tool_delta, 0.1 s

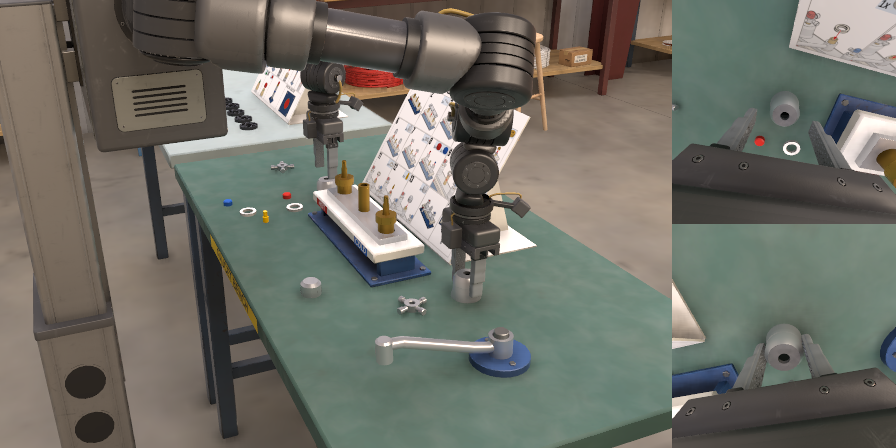R 207 619 1098, 0 100 0, 36 0 -93, 47. L -37 575 1554, 0 100 0, 36 0 -93, 72. Base. Camera 1505, -1 42 91, 100 2 0

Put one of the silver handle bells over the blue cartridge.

R499499489500500500490 B500500500
